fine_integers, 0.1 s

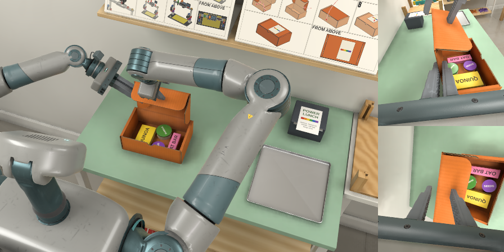R 614 -11 224, 51 1 -86, -86 -3 -51, 43. L 627 75 140, 3 -88 -48, -100 -3 -1, 7. Base. Camera -221 -387 1157, 60 20 -78, 34 -94 1
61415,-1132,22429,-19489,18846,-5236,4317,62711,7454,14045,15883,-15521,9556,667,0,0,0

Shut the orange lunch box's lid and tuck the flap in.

61329,-1092,21841,-19579,18899,-5141,4385,62681,7434,14167,15918,-15396,9551,0,-15,-4,1
